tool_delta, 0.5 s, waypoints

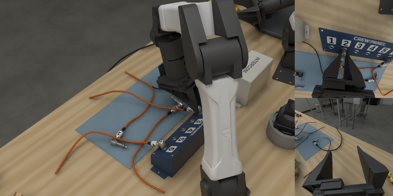R 261 605 1050, -93 36 -2, -7 -13 99, 75. L 111 657 644, 21 96 -19, -65 -1 -76, 13. Camera 724, -2 69 72, 100 3 0

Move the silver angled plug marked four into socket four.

L499500500500500500519
